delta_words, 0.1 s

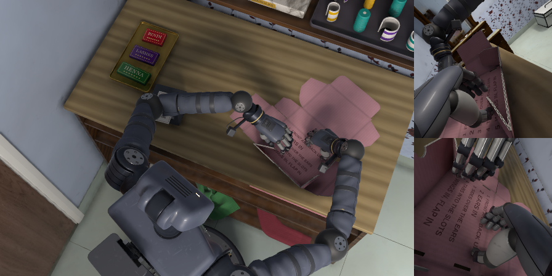R 313 1733 666, 0 100 1, -61 -1 80, 50, tips 15 19 123, 21 85 125, 4 81 124, -12 86 122, -27 88 109. L 171 1692 665, 26 95 -18, -78 32 55, 31, tips 14 -24 124, 21 -70 125, 4 -70 125, -12 -71 122, -28 -73 109. Base. Camera 1749, -4 92 38, 100 4 0

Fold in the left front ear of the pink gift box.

R right 2 down 25 near 4 tipnear 1 open 4t500495502i500496500m500503501r500500500l500501500 L left 1 down 4 near 12 cw 4 close 1t501500500i500500501m500501499l500500500 B500500500
